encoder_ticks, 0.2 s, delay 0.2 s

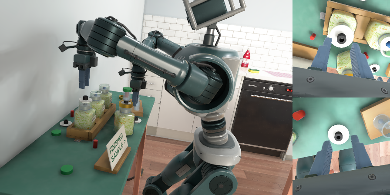R joints 108 47 -113 136 -88 75 -92, 303 -154 96, 0 0 -100, -1 -100 0, 34. L joints 113 21 -102 87 -69 88 -117, 480 65 216, 1 0 -100, 0 -100 0, 33. Torso joints 364. Base. Camera 145 936 485, 9 -95 -31, -98 -13 11
3279,2577,766,3599,1044,2901,996,34,3329,2290,886,3035,1260,3045,714,33,364,0,0,2048

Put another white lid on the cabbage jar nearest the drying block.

3228,2540,720,3617,952,2855,1067,34,3325,2288,885,3030,1258,3044,709,33,363,0,0,2048
